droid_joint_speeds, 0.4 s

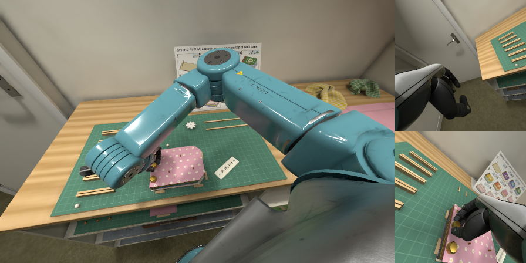R joints 103 13 -104 117 66 -109 148, 435 -74 58, 0 0 -100, 71 -70 0, 12, tips 15 33 124, 24 60 125, 6 59 125. L joints 68 111 -23 125 105 -78 26, 362 417 307, 0 0 -100, -100 0 0, 13, tips 17 -27 107, 17 -67 108, 6 -44 74. Torso joints 236. Base. Head -37 47. Camera 162 -48 470, 54 -41 -73, -60 -80 0

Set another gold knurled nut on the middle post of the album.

[0.29, 0.60, -0.34, 0.62, -0.79, 1.12, -1.54, 0.81, -0.003, -0.016, 0.003, 0.002, 0.014, 0.003, 0.000, 0.012, 0.003, -0.01, -0.01, 0.01, -0.01, 0.00, -0.01, 0.00, 0.86, 0.000, 0.000, 0.000, 0.000, 0.000, 0.000, 0.000, 0.000, 0.000, -0.002, 0.000, 0.000, 0.000, 0.00, 0.00]
